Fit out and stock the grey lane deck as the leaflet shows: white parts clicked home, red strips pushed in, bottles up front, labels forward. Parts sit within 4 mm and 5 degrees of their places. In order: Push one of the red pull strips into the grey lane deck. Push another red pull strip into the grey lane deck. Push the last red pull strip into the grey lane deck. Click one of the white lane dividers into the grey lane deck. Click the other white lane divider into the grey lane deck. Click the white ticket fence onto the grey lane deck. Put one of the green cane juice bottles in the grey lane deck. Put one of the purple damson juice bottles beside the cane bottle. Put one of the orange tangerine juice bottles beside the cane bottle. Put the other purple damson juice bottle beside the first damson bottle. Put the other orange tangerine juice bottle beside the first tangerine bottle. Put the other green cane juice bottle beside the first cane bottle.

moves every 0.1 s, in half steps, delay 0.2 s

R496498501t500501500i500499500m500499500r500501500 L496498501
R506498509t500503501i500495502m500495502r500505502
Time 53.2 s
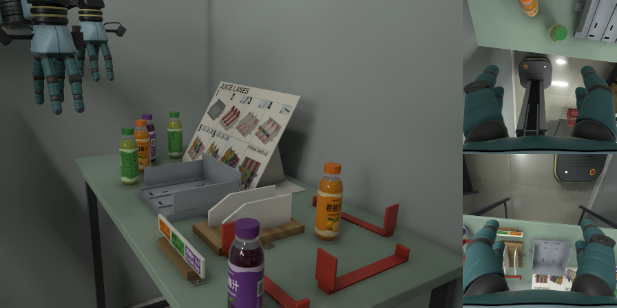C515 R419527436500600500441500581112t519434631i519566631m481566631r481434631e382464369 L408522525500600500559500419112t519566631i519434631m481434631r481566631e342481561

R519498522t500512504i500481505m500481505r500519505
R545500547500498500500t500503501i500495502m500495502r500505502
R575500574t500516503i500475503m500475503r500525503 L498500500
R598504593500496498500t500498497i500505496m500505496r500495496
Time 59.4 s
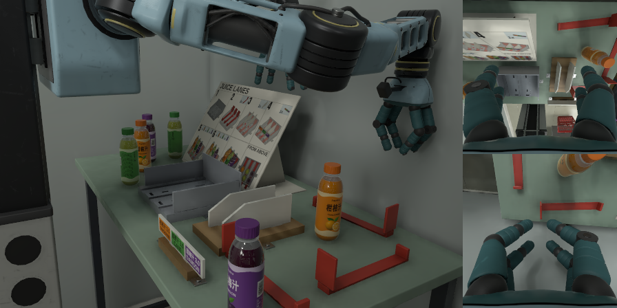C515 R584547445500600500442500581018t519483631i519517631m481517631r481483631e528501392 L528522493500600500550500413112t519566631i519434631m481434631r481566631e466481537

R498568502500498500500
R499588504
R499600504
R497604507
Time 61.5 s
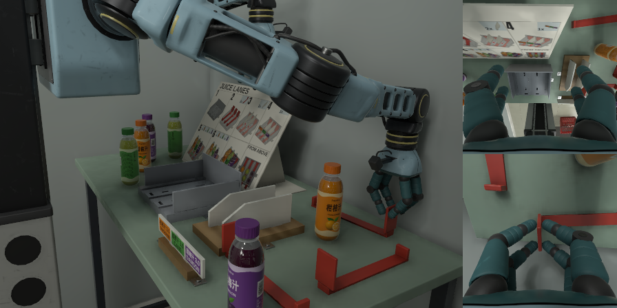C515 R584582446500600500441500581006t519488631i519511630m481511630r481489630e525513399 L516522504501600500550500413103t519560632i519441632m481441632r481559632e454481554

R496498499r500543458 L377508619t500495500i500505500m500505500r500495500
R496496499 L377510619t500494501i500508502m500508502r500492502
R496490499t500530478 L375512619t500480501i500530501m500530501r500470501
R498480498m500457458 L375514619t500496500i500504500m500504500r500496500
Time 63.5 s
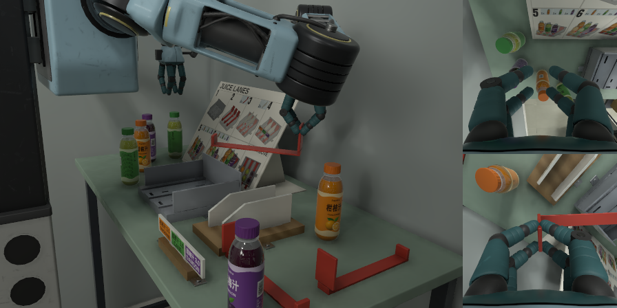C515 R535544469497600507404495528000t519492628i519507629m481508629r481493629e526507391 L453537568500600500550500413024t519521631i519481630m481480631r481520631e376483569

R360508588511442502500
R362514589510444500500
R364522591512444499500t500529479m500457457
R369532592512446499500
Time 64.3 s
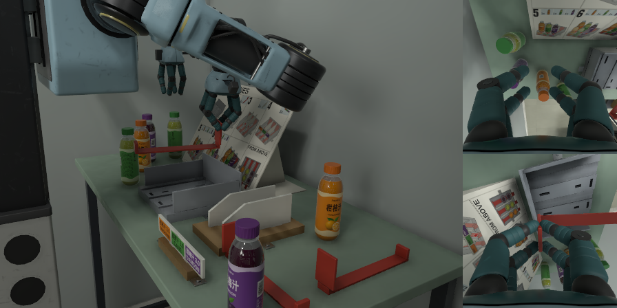C515 R489550499491599512406496465000t519492628i519507629m481508629r481493629e522514423 L453537569500600500550500413030t519523631i519477631m481477631r481523631e376483569

R456596532
R478578513
R492546502
R498522498
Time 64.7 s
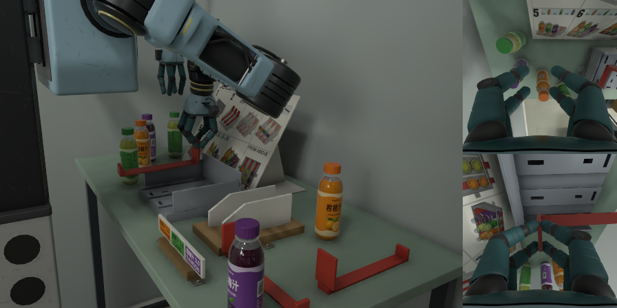C515 R476566510489598514413497451000t519492628i519507629m481508629r481493629e514519433 L453537569500600500550500413030t519523631i519477631m481477631r481523631e376483569

hold
hold
hold
hold
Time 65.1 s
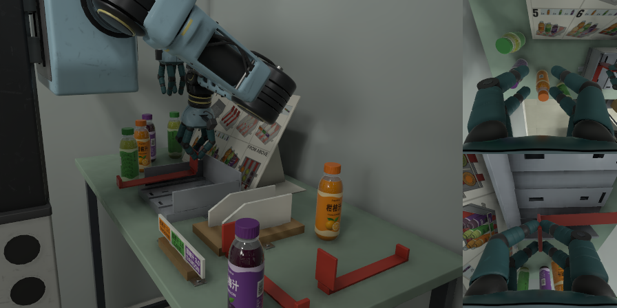C515 R475571510489598515413498450000t519492628i519507629m481508629r481493629e513522432 L453537568500600500550500413030t519523631i519477631m481477631r481523631e376483569

hold
hold
R501500496 L499498494
hold
R501500496
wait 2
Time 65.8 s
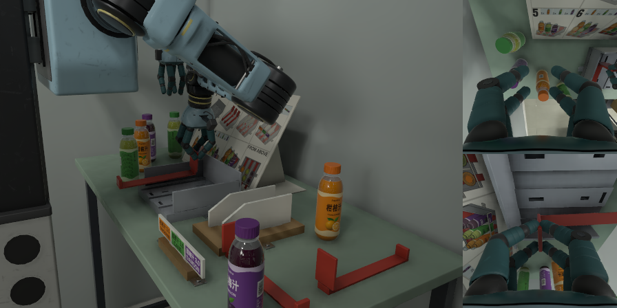C515 R475572510489598515413498450000t519492628i519507629m481508629r481493629e513522432 L453537568500600500550500413030t519523631i519477631m481477631r481523631e376483569

R502514498498500502500
R503528497t500529480r500543457
R503534497498500502500
R503528495
R504516491
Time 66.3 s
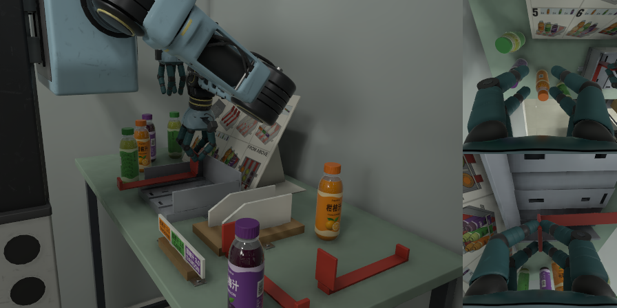C515 R475574510488598515413497450000t519492628i519507629m481508629r481493629e513522432 L453537568501600500550500413030t519523631i519477631m481477631r481523631e376483569

R504506489498500500500
R501502494491498496500
R495502503484498491500
R492506510476498485500
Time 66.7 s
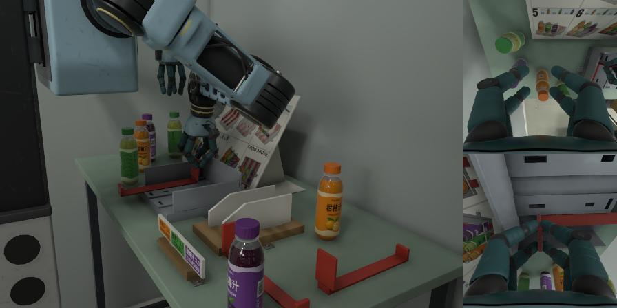C515 R476578510487598514413496450000t519492628i519507629m481508629r481493629e512523431 L453537568501600500550499413030t519523631i519477631m481477631r481523631e376483569

R490506512474500483500
R492504510479500486500
hold
hold
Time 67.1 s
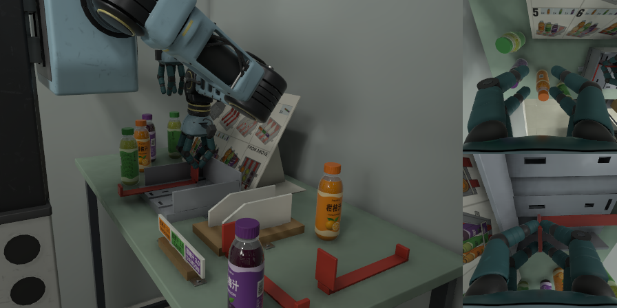C515 R475578511493600503413496451000t519492628i519507629m481508629r481493629e509522439 L453537568500600500550500413030t519523631i519477631m481477631r481523631e376483569

hold
hold
hold
R500498498503498493500t500515492i500474483m500473482r500527482
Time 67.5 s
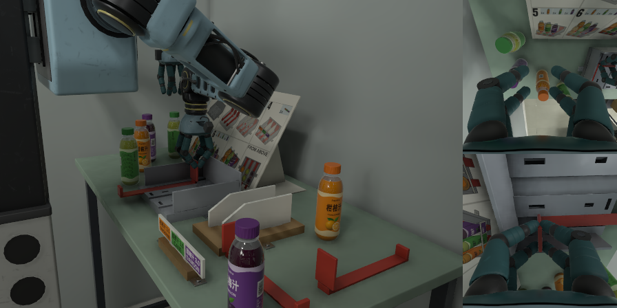C515 R475579512496600498413496451000t519492628i519507629m481508629r481493629e507521442 L453537568501600500550500413030t519523631i519477631m481477631r481523631e376483569

R498494500507498486500t500499500i500500501m500501500r500501500
R498492500513498477500t500498500i500502500m500502500r500498500
R498490498518498471500t500499500i500500499m500501500r500500499
R498490498521498465500t500499499i500501499m500501499r500499499
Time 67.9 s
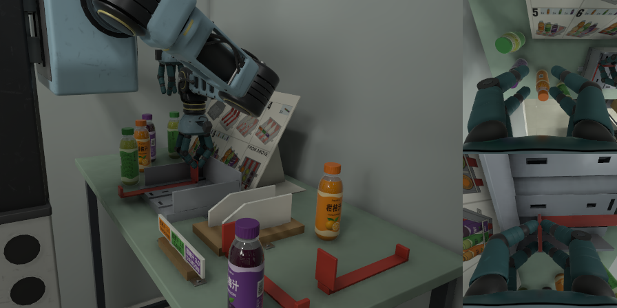C515 R475578512501600500413501451002t519491629i519509630m481509630r481491630e507520442 L453537568500600500550500413030t519523631i519477631m481477631r481523631e376483569

R498490498522500462500t500500499i500500499m500500499r500500499
R498488498522500460500t500491501i500510501m500509501r500490501
R500488498524500458500t500488502i500512501m500510501r500488501
R502488500524500458500t500487502i500513501m500511501r500487501e494484522
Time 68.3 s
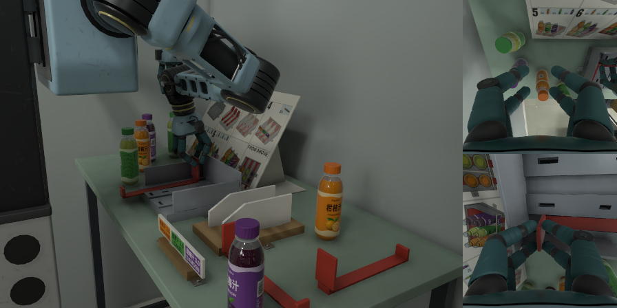C515 R475577513521597512416524452006t519489628i519511629m481511629r481489629e507519443 L453537568500600500550500413030t519523631i519477631m481477631r481523631e376483569

R506490501522500460500t500493502i500508501m500508501r500492501e496472529
R514492507517500468500t500497501e499462531
R525494513513500477500e502460526
R534496517507500486500i500501500m500502500e505466515
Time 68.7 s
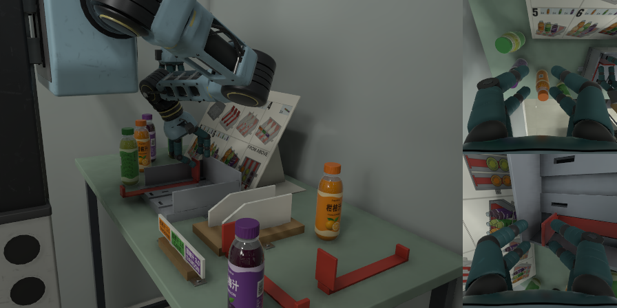C515 R476575513541588523423547456031t519476631i519523631m481522630r481477631e507516446 L453537568501600500550500413030t519523631i519477631m481477631r481523631e376484569

R539496518e510476506
R532498516m500501500
R523498511
hold
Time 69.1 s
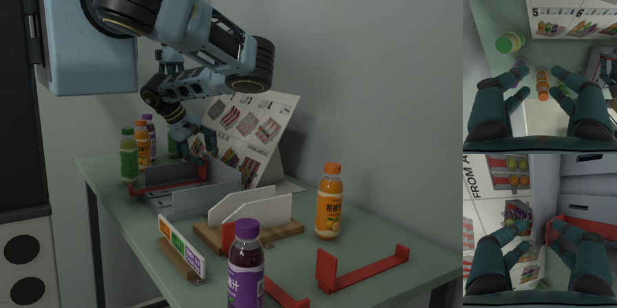C515 R482574517550582528429558459033t519475631i519525631m481525631r481476631e507511449 L453537568500600500550500413030t519523631i519477631m481477631r481523631e376484569

hold
hold
hold
R495492495
R490482492
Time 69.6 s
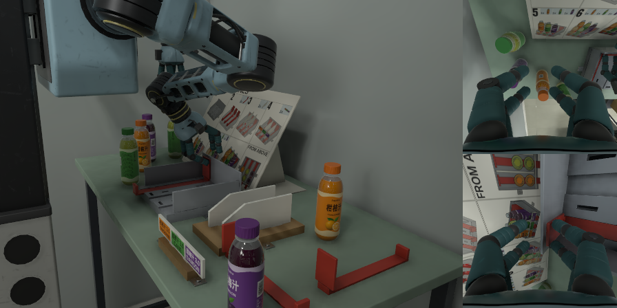C515 R484574518550582528429557459033t519475631i519525631m481525631r481476631e508510449 L453537568501600500550500413030t519523631i519477631m481477631r481523631e376484569

R490466492
R496452491r500501500
R510434481t500506498i500492498m500492498r500509498
R527422465498500500500t500505500i500496500m500496500r500505500e542456475
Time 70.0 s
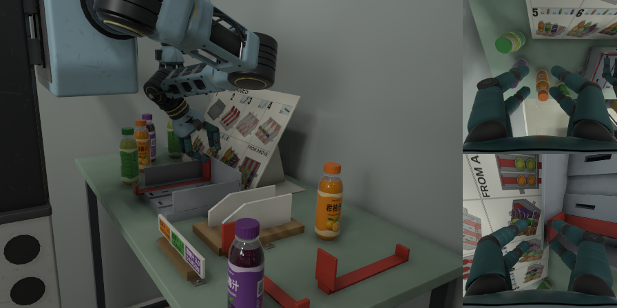C515 R483571517550582528429558459033t519475631i519525631m481525631r481476631e508509449 L453537568501600500550499413030t519523631i519477631m481477631r481523631e376484569

R552422438497500503500i500496500m500496500e566446445
R575430410495500507500t500507498i500488497m500488497r500512496e581444411
R591446390494500510500t500503501i500497501m500497501r500502501
R599458380492500512500t500508498i500489497m500489497r500511497
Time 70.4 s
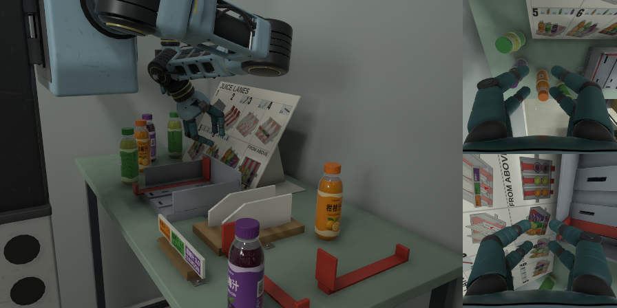C515 R487560513549582528429557458024t519480631i519520630m481521630r481481631e515503445 L453537568501600500550499413030t519523631i519477631m481477631r481523631e376484569

R602470375492500512500t500518492i500475487m500475487r500525487
R603476373492500512500t500503500i500498501m500498501r500501501
R603482373490500512500t500500501i500498500m500499500r500501500
R603486373490500512500t500496503i500505504m500504503r500496503
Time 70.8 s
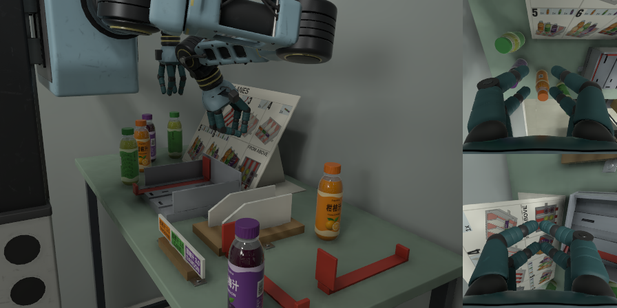C515 R505552491543587526425550456000t519493627i519504626m481506626r481495627e528495422 L453537568501600500550499413030t519523631i519477631m481477631r481523631e376484569

R603490373490500512500t500499501i500501501m500500501r500500501e482464322
R603492373492500512500t500508497i500488495m500488495r500512495
R603492373492500512500t500502500i500498500m500498500r500502500
R602494375492500512500t500497502i500506503m500505503r500494503 L500498498
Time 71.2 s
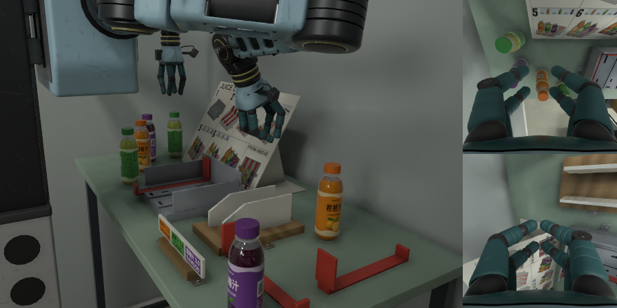C515 R522549470536591522422542453002t519489630i519508629m481509629r481492629e530490391 L453537568501600500550499413030t519523631i519477631m481477631r481523631e376484569

R600496378492500510500
R593498383493502508500m500504502r500495502
R578498405
R555500431m500501500r500499500
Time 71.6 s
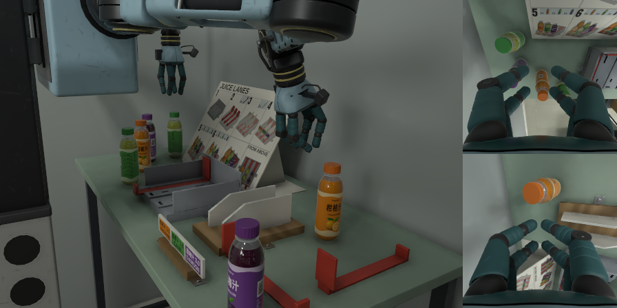C515 R539549449529594518420534451005t519488631i519510631m481511631r481489631e520487366 L453537568501600500550499413030t519523631i519477631m481477631r481523631e376484569

R528500461498500500500
hold
hold
R500498498
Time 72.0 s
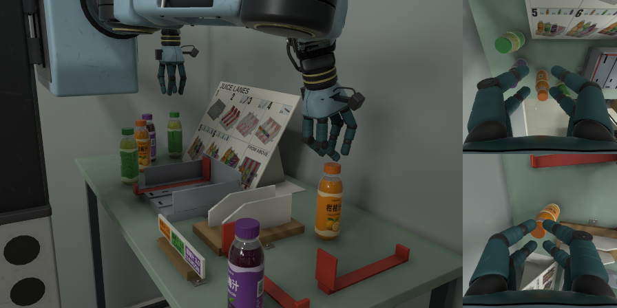C515 R548549438528595517419533451007t519488631i519511631m481512631r481488631e512486356 L453537568500600500550500413030t519523631i519477631m481477631r481523631e376484569

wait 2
B497501500
B487503500
B473507500
B459510500
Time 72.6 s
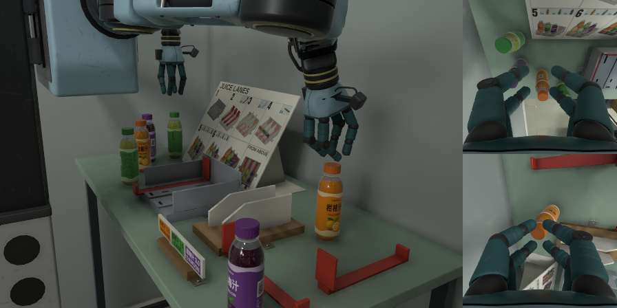C515 R548549438528595517419532451007t519488631i519512631m481512631r481488631e512486356 L453537568500600500550500413030t519523631i519477631m481477631r481523631e376484569

B449513500
B442515500
B439516500
B440515500
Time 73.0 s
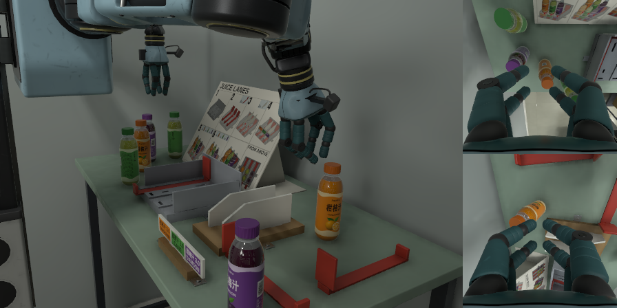C515 R533549433528595517419532451007t519488631i519512631m481512631r481488631e496486351 L438537563500600500550500413030t519523631i519477631m481477631r481523631e360484564

B446514500
B455512500
B466509500
B480505500
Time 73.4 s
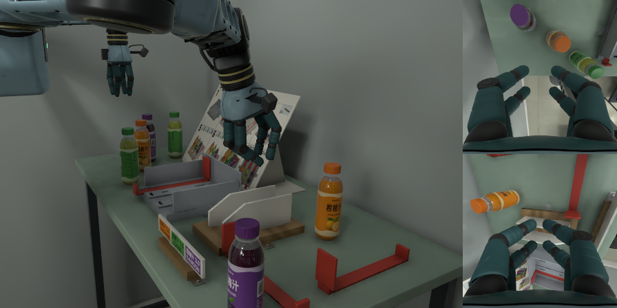C515 R508548427528595517419532451007t519488631i519512631m481512631r481488631e473486345 L413537557501600500550499413030t519523631i519477631m481477631r481523631e337484558

hold
hold
hold
hold
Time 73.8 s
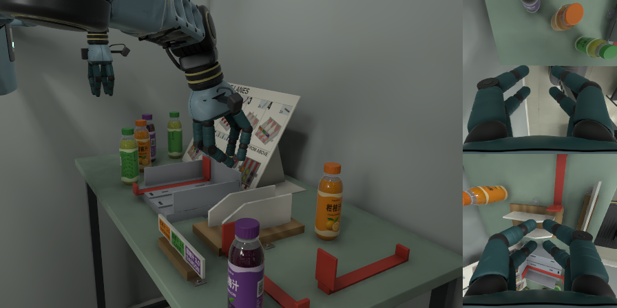C515 R498548424528594517419533451007t519488631i519512631m481512631r481488631e463486342 L402536554501600500550499413030t519523631i519477631m481477631r481523631e327484555

hold
hold
hold
hold
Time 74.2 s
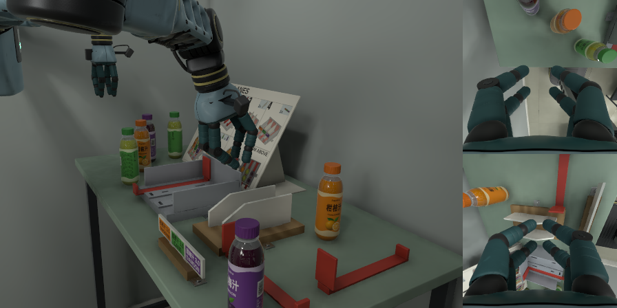C515 R500549424528595517419532451007t519488631i519512631m481512631r481488631e463486342 L404537554500600500550500413030t519523631i519477631m481477631r481523631e327484555

hold
hold
hold
R495516497
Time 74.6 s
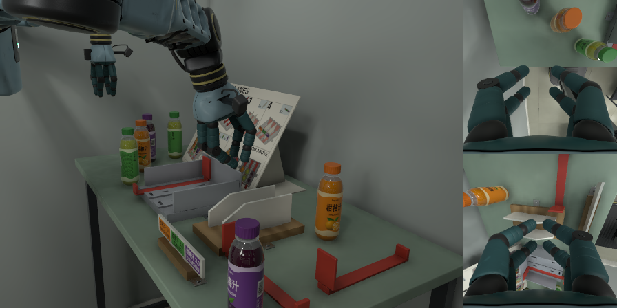C515 R500549424528595517419532451007t519488631i519512631m481512631r481488631e463486342 L404537554500600500550500413030t519523631i519477631m481477631r481523631e327484556

R497540497
R499582496
R499616496
R497640497
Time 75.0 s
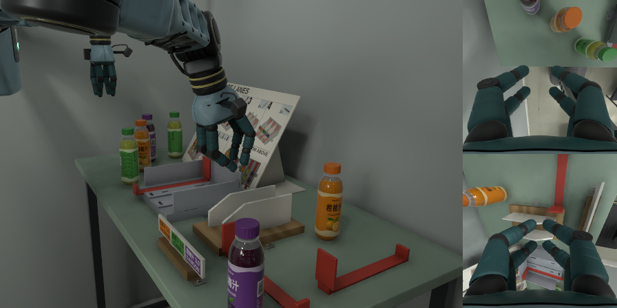C515 R499551424528595517419532451007t519488631i519512631m481512631r481488631e463487342 L404537554501600500550500413030t519523631i519477631m481477631r481523631e327484555

R495642497
R495618497
R495584497
R500548490
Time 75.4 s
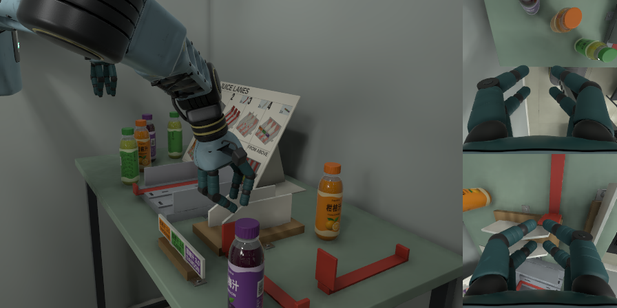C515 R500572424527595516419532451008t519488631i519512631m481512631r481488631e466492346 L404537554500600500550500413030t519523631i519477631m481477631r481523631e327484555

R506520482
R514506472
R519500465
R522498462
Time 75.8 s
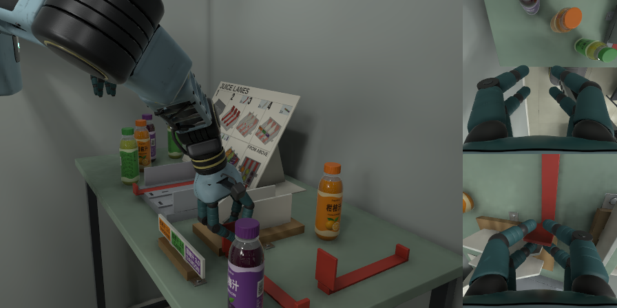C515 R500584423528595516419532451008t519488631i519512631m481512631r481488631e467495348 L404537554500600500550500413030t519523631i519477631m481477631r481523631e327484555

R519498467
R510492481
R500486498t500497500i500503500m500503500r500497500
R493470506
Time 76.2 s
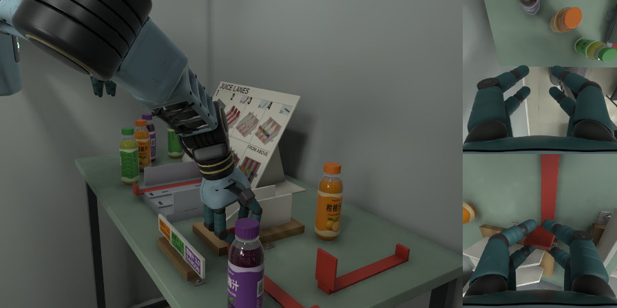C515 R503584417528595517419532451008t519488631i519512631m481512631r481488631e465494345 L404537554500600500550500413030t519523631i519477631m481477631r481523631e327484555

R495456505498498500500t500496500i500505500m500504500r500496500
R498440502492478500500m500503500r500497500
R498434500482454502500
R500436500474428502500e504478499
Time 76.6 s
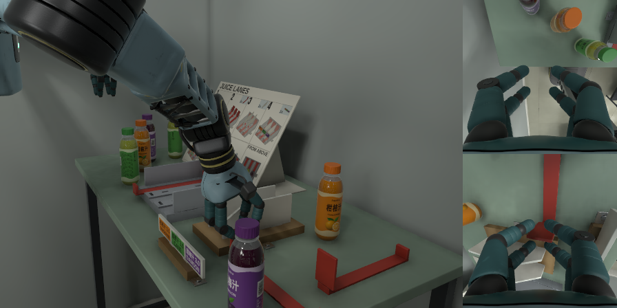C515 R503580417528595517419532451013t519485631i519515631m481515631r481485631e464493344 L404537554500600500550500413030t519523631i519477631m481477631r481523631e327484555

R500444500470414504500e513480512
R500450502470406504500
R500452502473404508500
R500452500475402507500
